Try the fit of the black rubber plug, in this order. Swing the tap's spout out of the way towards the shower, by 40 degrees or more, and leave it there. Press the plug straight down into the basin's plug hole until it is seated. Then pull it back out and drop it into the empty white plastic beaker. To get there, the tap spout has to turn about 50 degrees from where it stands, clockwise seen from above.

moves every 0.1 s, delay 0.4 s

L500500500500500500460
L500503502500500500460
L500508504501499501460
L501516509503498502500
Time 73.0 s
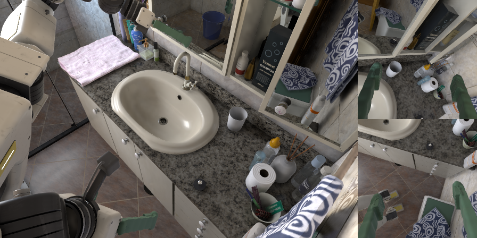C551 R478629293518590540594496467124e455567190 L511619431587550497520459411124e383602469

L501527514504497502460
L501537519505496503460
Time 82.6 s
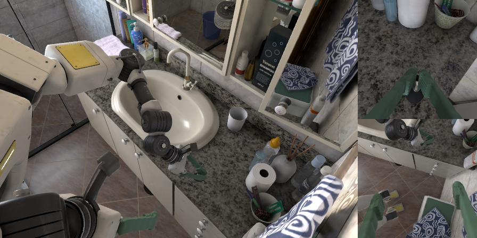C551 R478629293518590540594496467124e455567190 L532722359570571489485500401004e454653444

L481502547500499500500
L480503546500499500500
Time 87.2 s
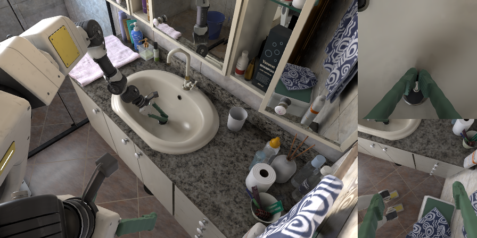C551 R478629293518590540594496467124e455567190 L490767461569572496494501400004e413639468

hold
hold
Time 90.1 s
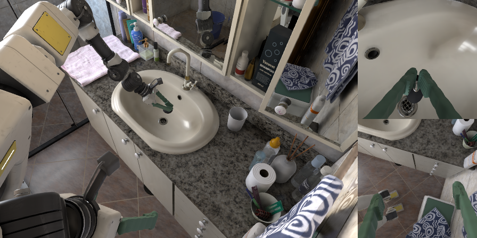C551 R478629293518590540594496467124e455567190 L500736457571571502501501400003e404617471

L543475483501487497500
L545481481501485496500
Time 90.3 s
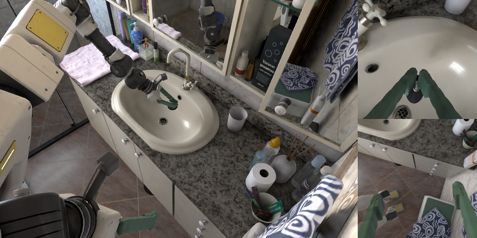C551 R478629293518590540594496467124e455567190 L507727455572570506507502400003e404616471

L547485480501485495500e544534488
L547487479502484495500
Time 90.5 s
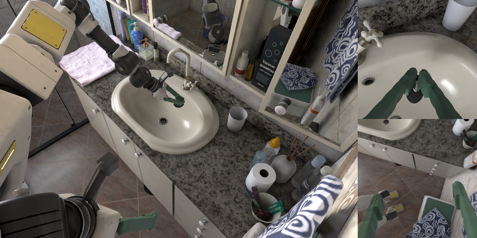C551 R478629293518590540594496467124e455567190 L516719452572568512515502401003e407619470

L550486478502483495500
L548488478502484496500
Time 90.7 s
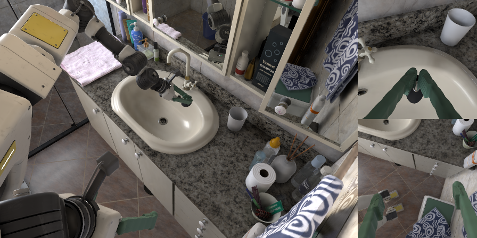C551 R478629293518590540594496467124e455567190 L526714448572566520525502403003e414626469

L546489479502485496500
L541490481502486496500
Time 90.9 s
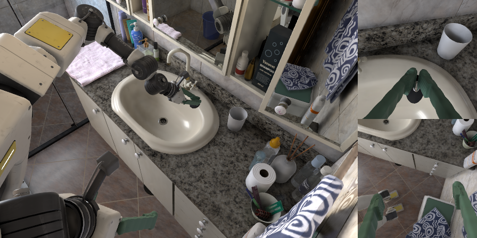C551 R478629293518590540594496467124e455567190 L535711445572563529536502407003e425633466

L534492484501487497500
L524495488501491498500
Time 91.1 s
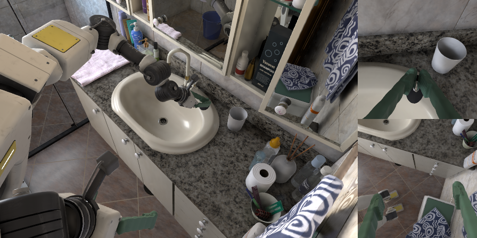C551 R478629293518590540594496467124e455567190 L547708440570560539548501412003e439640459

L514498493501495499500
L505499497500497499500
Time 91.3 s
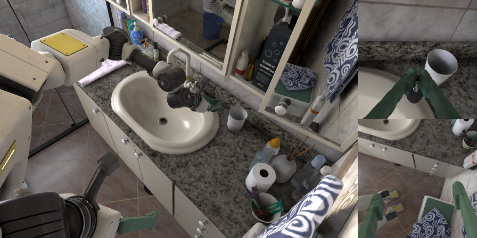C551 R478629293518590540594496467124e455567190 L557706435567557547557501418003e450646450

L501500499500499499500
hold
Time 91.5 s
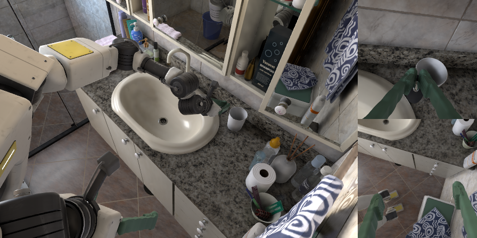C551 R478629293518590540594496467124e455567190 L564704432564556553564500423003e457650443

hold
L504501502
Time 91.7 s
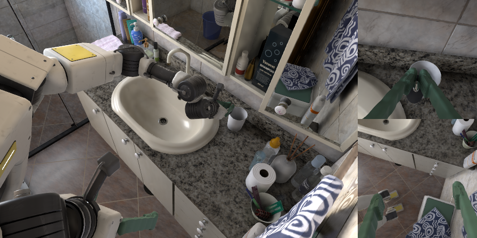C551 R478629293518590540594496467124e455567190 L566703431563555555566500425003e459651440

L509502504
L517503506
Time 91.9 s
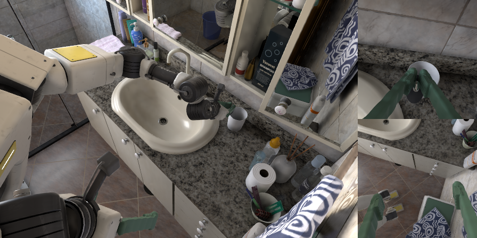C551 R478629293518590540594496467124e455567190 L566703431563555556567499425003e459651440

L523506507
L524510508
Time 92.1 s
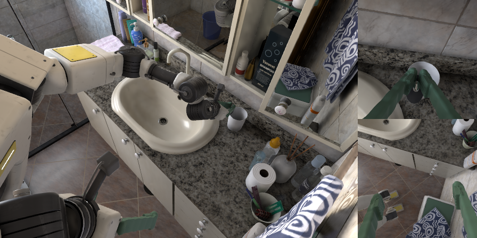C551 R478629293518590540594496467124e455567190 L567703431563554556567499425003e460650440

L520516506
L511521504
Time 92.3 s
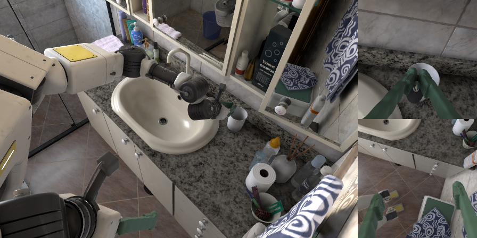C551 R478629293518590540594496467124e455567190 L569704432563554556567500425003e461649439

L504523502
L500519500
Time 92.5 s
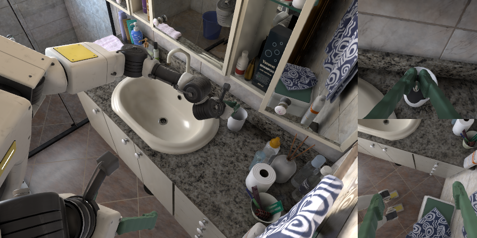C551 R478629293518590540594496467124e455567190 L575705434562554556567500426003e464648437

L500512500500500500520
L500506499
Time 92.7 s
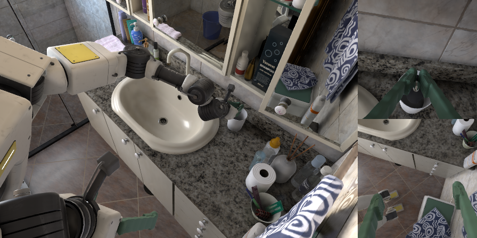C551 R478629293518590540594496467124e455567190 L579709435562555556567500426003e465648435

hold
hold
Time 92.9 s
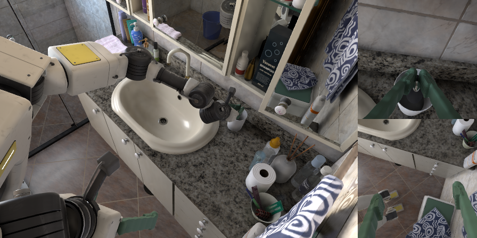C551 R478629293518590540594496467124e455567190 L579715435562555556567500426003e465649435

hold
hold
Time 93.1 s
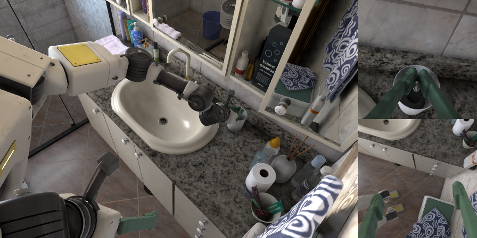C551 R478629293518590540594496467124e455567190 L579717435562554556567500426010e466650434

L498497498
L494493495
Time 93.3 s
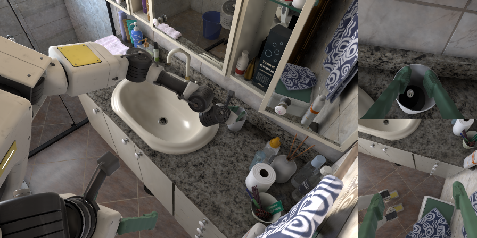C551 R478629293518590540594496467124e455567190 L579717435562554556567500426026e466650434

L489486490
L483481486500500501540
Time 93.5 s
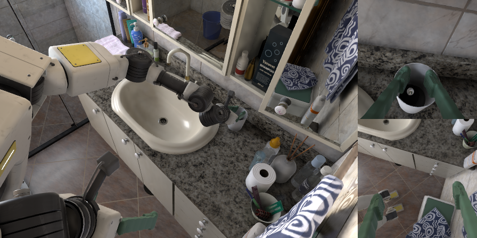C551 R478629293518590540594496467124e455567190 L579717435562555556567500426026e466650434

L478479480500500501540
L475479477499500502540
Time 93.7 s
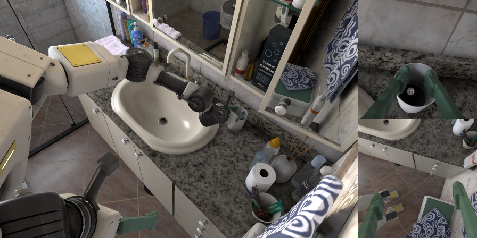C551 R478629293518590540594496467124e455567190 L578716434562555556567500425026e465650435

L479484481499499502540
L486491487500499501529e501514490
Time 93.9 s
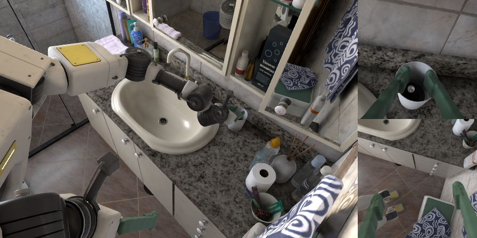C551 R478629293518590540594496467124e455567190 L575712432563555556567500425026e463650436

L490495490
L490495491500499501500
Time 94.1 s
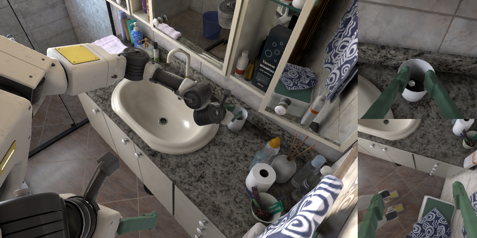C551 R478629293518590540594496467124e455567190 L570708427562555555566500425035e462653437

L490495490499499501500
L491494489499500501500e498530478
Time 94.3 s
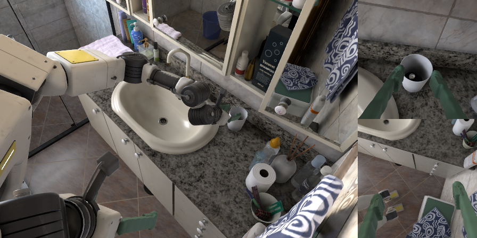C551 R478629293518590540594496467124e455567190 L566704423562557555566500425062e462657435

L491494490e493539473
L490495491e488543469
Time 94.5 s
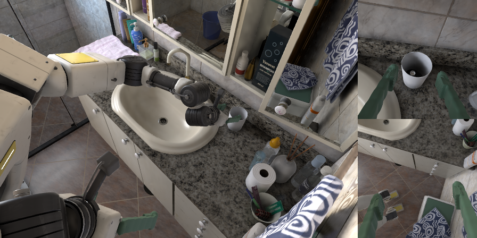C551 R478629293518590540594496467124e455567190 L564703421562557555566500425070e462660432

L489495492500499501500e487540468
L488494491e488533470
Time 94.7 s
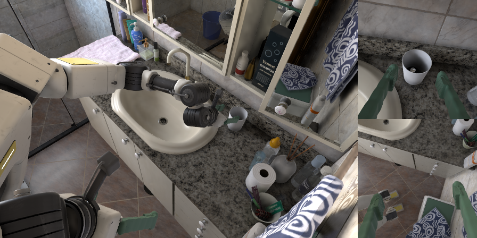C551 R478629293518590540594496467124e455567190 L561701419561558554566500425070e461666428

L488494491e489524476
L490495492500499500500e492517483
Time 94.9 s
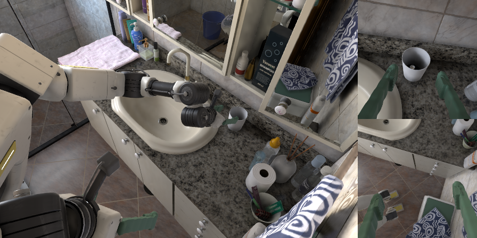C551 R478629293518590540594496467124e455567190 L559700416561558553566500425070e459676422

L494497494e494510489
L497499497e498504496
